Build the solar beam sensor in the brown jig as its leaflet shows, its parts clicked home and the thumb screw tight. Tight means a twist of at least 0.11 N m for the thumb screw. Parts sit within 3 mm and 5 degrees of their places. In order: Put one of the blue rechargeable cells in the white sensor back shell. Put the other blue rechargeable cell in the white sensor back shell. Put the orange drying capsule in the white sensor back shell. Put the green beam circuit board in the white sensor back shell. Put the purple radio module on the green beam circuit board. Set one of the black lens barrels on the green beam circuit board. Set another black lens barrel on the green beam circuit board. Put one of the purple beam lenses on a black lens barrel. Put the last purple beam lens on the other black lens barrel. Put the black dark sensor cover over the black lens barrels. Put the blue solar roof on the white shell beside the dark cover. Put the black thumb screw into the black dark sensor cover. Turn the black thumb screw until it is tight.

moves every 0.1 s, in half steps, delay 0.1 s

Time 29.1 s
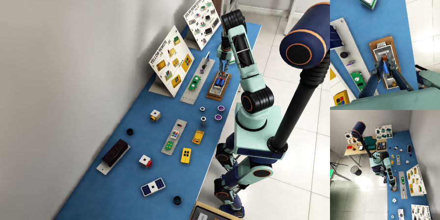C551 R574791561501600500591499458013e562661498

hold
R500500500
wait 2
R500510500
R500518500
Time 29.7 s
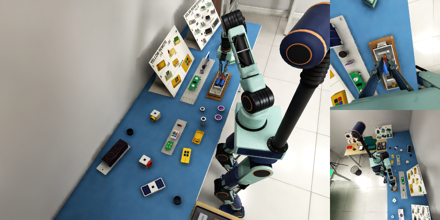C551 R574792561500600500590500457013e562662499

R500522500501498501500
R500522500
R500520500
R500516500
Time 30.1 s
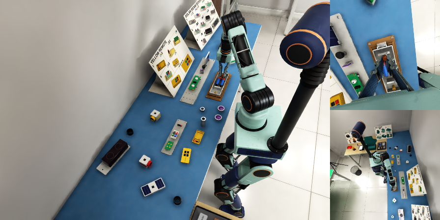C551 R574797561500600500591500458013e562664501

R500508500
hold
hold
R500504500
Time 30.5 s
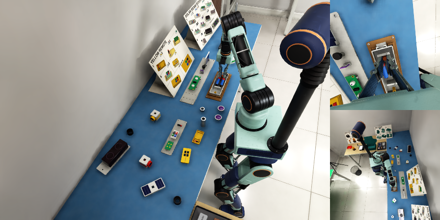C551 R574798561500600500591500458013e562664501

R500506500
hold
R500502500500500500510
R500500500500500500508
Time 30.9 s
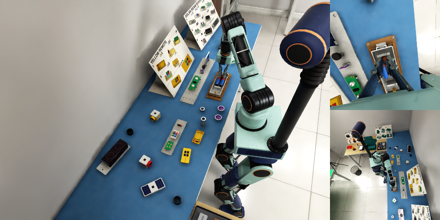C551 R574799561500600500591500458013e562665501

hold
hold
R501500499
R501484499
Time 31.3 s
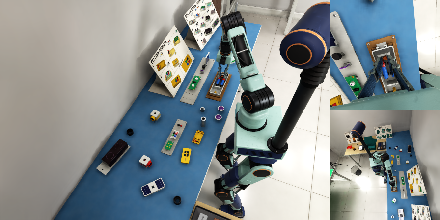C551 R574799561500600500591500458021e562665501

R494468500500500500539
R463464496
R430472490
R403484485
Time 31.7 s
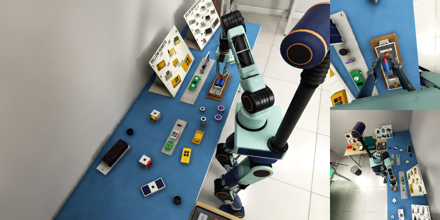C551 R567792560500600500591501458041e558661497

R389494482
R386500483
R385500484
R396500486500498500500
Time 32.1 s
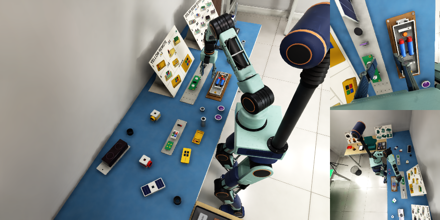C551 R545792557500600500591500458060e549661493

R414504487
R441508490
R462508495
R483506498
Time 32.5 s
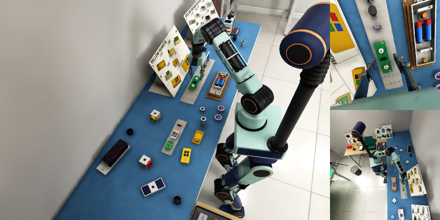C551 R528793555501600500591499459060e539665489

R494502500
hold
R500500500
hold
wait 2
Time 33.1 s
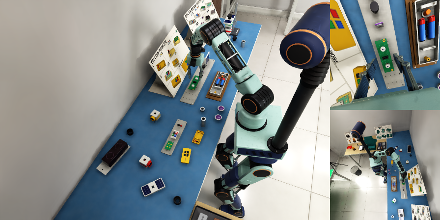C551 R527793555500600500591500459060e539665489

R498512496
R497526489
R497534492
R500532497
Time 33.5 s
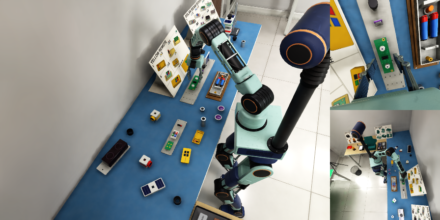C551 R526798553500600500591500459060e538667490

R500526500
R500518500
R500510500
hold
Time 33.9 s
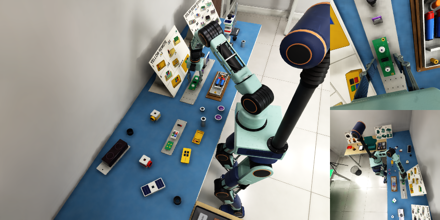C551 R527802553500600500591500459060e537670492

hold
R500500500500500500473
hold
hold
hold
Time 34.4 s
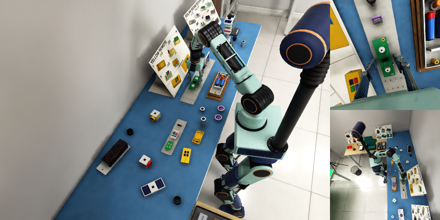C551 R527802553500600500591500459049e537670492

hold
hold
hold
hold
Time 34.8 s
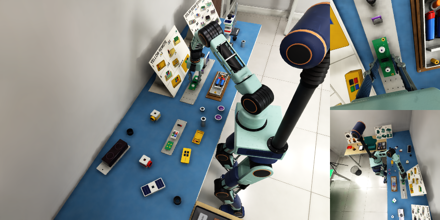C551 R527802553500600500591500459043e537670492

R500482500
R503464500
R524450497
R551448498
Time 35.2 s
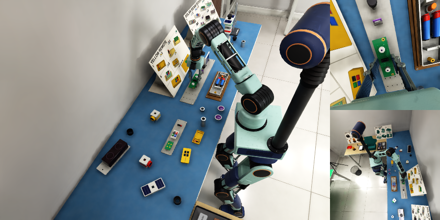C551 R529796553500600500591500459043e539665489

R582464499
R603486497
R612498496
R609500496
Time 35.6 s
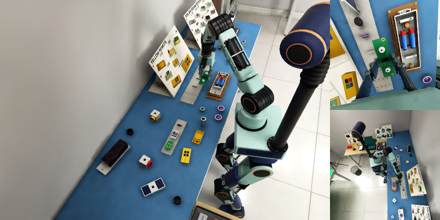C551 R549791552499600500591501459043e550658490

R599502495499502499500
R583502498
R559506497
R538508497
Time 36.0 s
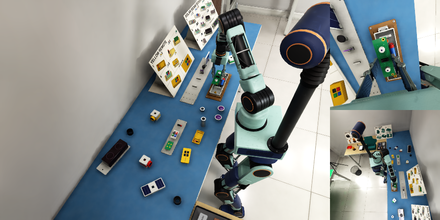C551 R567791551499600500591500458043e559656493

R517506499
hold
hold
hold
